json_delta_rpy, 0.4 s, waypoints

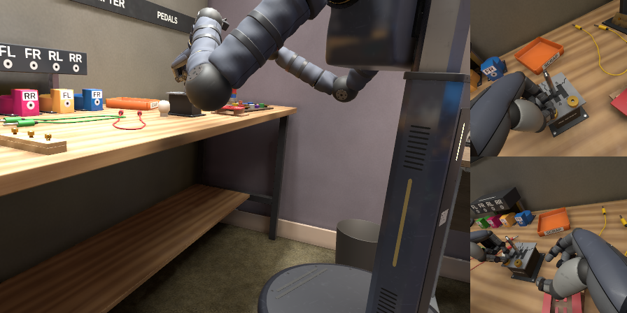R 561 39 895, -33 75 -58, 91 41 1, 17, tips 15 25 125, 15 69 125, 6 44 74, -10 40 66, -21 39 60. L 522 207 847, 12 -33 -94, -95 -30 -1, 0, tips 17 -49 121, 15 -62 126, 6 -44 72, -10 -40 64, -21 -39 58. Base. Camera -369 846 882, 71 -67 -22, -67 -74 7

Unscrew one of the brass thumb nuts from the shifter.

{"right": {"position": {"x": 1.9, "y": 1.5, "z": -1.3}, "rotation": {"roll": 0.0, "pitch": 0.1, "yaw": 0.0}, "thumb": {"thumb_x": 0.1, "thumb_y": -0.1, "thumb_z": 0.0}, "index": {"index_x": -0.9, "index_y": 0.4, "index_z": 0.4}, "middle": {"middle_x": -0.1, "middle_y": -0.1, "middle_z": 0.0}, "ring": {"ring_x": -0.1, "ring_y": 0.1, "ring_z": -0.3}, "little": {"little_x": -0.2, "little_y": 0.0, "little_z": 0.2}}, "left": {"position": {"x": -2.6, "y": -3.6, "z": -15.4}, "rotation": {"roll": 0.6, "pitch": 1.5, "yaw": 16.8}, "thumb": {"thumb_x": -1.7, "thumb_y": 2.4, "thumb_z": 1.0}, "index": {"index_x": 1.7, "index_y": 12.1, "index_z": -3.4}, "middle": {"middle_x": -0.1, "middle_y": 0.2, "middle_z": -0.3}, "ring": {"ring_x": -0.1, "ring_y": -0.1, "ring_z": -0.3}, "little": {"little_x": -0.4, "little_y": 0.2, "little_z": 0.4}}}
